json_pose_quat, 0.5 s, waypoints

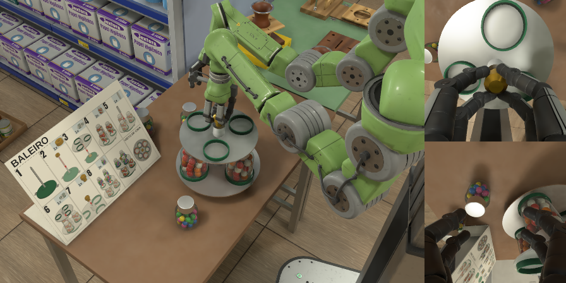R 586 -295 180, 11 31 -94, -93 36 1, 79, tips 19 -48 146, 18 48 147, -18 47 146, -18 -47 147. L 484 -107 252, 0 0 -100, -16 -99 0, 8, tips 23 8 145, 18 -15 146, -18 -4 144, -18 10 144. Base. Camera 206 823 1197, 21 -65 -73, -95 -31 0
{"right": {"position": [0.586, -0.295, 0.180], "rotation": [0.136, -0.559, 0.812, 0.097], "gripper": 0.079, "thumb": [0.019, -0.048, 0.146], "index": [0.018, 0.048, 0.147], "middle": [-0.018, 0.047, 0.146], "ring": [-0.018, -0.047, 0.147]}, "left": {"position": [0.484, -0.107, 0.252], "rotation": [0.002, -0.997, 0.081, 0.000], "gripper": 0.008, "thumb": [0.023, 0.008, 0.145], "index": [0.018, -0.015, 0.146], "middle": [-0.018, -0.004, 0.144], "ring": [-0.018, 0.010, 0.144]}, "base": [0.000, 0.000, 0.000]}

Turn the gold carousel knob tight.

{"right": {"rotation": [0.139, -0.555, 0.814, 0.098], "gripper": 0.080, "index": [0.018, 0.047, 0.147]}, "left": {"position": [0.484, -0.108, 0.252], "rotation": [0.002, -0.996, 0.092, 0.001], "gripper": 0.051, "thumb": [0.020, 0.039, 0.148], "index": [0.018, -0.042, 0.147], "middle": [-0.018, -0.042, 0.148], "ring": [-0.018, 0.042, 0.147]}}
